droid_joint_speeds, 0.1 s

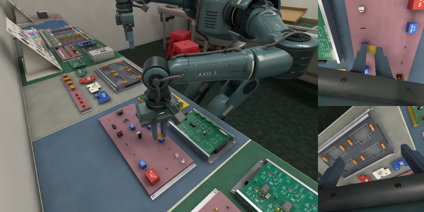R joints 98 14 -83 80 -84 100 -113, 485 -22 205, 0 0 -100, 0 100 0, 110. L joints 83 66 -87 82 88 -86 -69, 488 437 64, 0 -1 -100, 100 9 0, 17. Torso joints 337. Base. Camera 572 768 454, -20 -75 -63, -96 29 -4

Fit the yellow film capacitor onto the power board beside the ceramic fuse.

[0.00, 0.00, 0.00, 0.01, 0.00, 0.00, 0.01, 0.00, -0.09, 0.67, 0.06, 0.77, 0.03, 0.02, -1.25, 0.91, 0.000, 0.000, 0.000, 0.00]
